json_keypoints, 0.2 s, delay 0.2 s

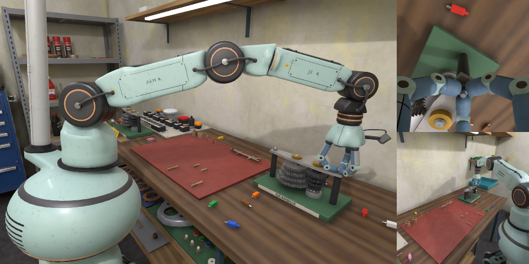R 386 -574 926, 0 0 -100, -97 23 0, 7, tips 0 -11 132, 10 7 132, -10 6 132. Base. Camera -362 -630 1246, 76 58 -30, 61 -79 1
{"arm": {"points": [385.5, -573.2, 1046.3, 399.2, -576.9, 926.4, 372.6, -570.6, 926.3], "thumb": [0.0, -11.0, 131.8], "index": [10.0, 6.6, 132.3], "middle": [-10.2, 6.3, 132.2]}, "base": [0.0, 0.0, 0.000]}

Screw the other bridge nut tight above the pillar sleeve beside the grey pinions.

{"arm": {"points": [385.6, -573.2, 1048.3, 402.2, -582.9, 928.4, 369.7, -564.5, 928.2], "thumb": [0.0, 8.0, 115.9], "index": [-14.9, -9.4, 103.4], "middle": [15.8, -8.6, 103.2]}, "base": [0.0, -0.1, 0.000]}
